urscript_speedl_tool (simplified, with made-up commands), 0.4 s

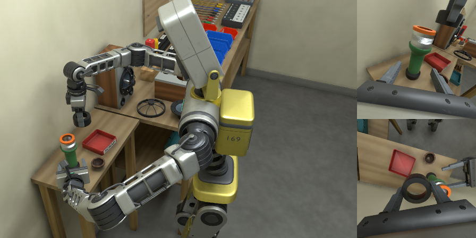R -340 902 1121, 1 100 -1, 15 -1 -99, 67. L -365 1023 989, -29 24 93, 95 0 30, 76. Base. Camera 1960, 3 62 78, 100 -4 0

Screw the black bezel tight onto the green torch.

right: speedl(in_tool([-0.119, 0.145, 0.007, 0.01, -0.02, -0.58]), a=5)
right: rq_move(123)
left: speedl(in_tool([0.000, 0.000, 0.000, 0.00, 0.00, 0.00]), a=5)
left: rq_move(79)
set_base([0.000, 0.000, 0.000])
